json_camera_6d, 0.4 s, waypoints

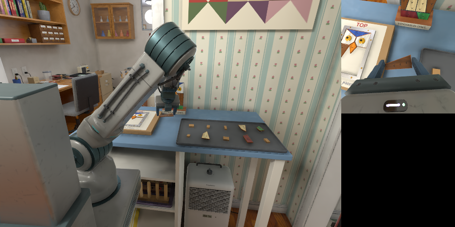R -24 -4 957, -9 56 82, 99 -5 14, 76. Base. Camera 421, 0 -93 -36
{"arm": {"position": [-0.024, -0.004, 0.957], "rotation": [-0.121, -0.828, 0.548, 0.989, -0.052, 0.140], "gripper": 0.076}, "base": [0.000, 0.000, 0.000]}

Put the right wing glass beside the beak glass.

{"arm": {"position": [-0.081, -0.005, 0.962], "rotation": [-0.469, -0.779, 0.417, 0.818, -0.205, 0.538], "gripper": 0.070}, "base": [0.000, 0.000, 0.000]}
